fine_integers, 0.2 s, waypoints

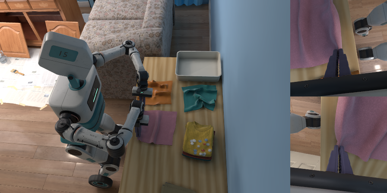R 382 -92 47, -8 -21 -97, 100 0 -8, 4. L 378 99 49, -8 -38 -92, -100 1 8, 4. Base. Camera 697 -845 1493, -17 58 -79, 98 14 -11
38164,-9219,4655,21340,21570,-3158,406,37812,9899,4889,19842,-19639,3089,417,0,0,0

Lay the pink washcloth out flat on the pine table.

37172,-9230,4350,21417,21717,-3545,172,36817,9887,4584,19752,-19431,2789,213,7,5,1
